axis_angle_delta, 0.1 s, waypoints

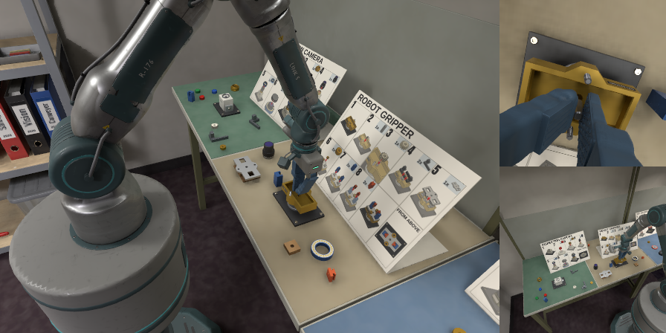R 516 -13 70, 2 3 -100, 4 100 3, 7. Base. Camera 102 -575 706, 33 70 -63, 91 -42 0

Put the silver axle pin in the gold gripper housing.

position: 0.0 0.0 -0.6; rotation: -0.10 -0.99 -0.13 0.1; gripper: 0.8
base: 0.0 0.0 0.0
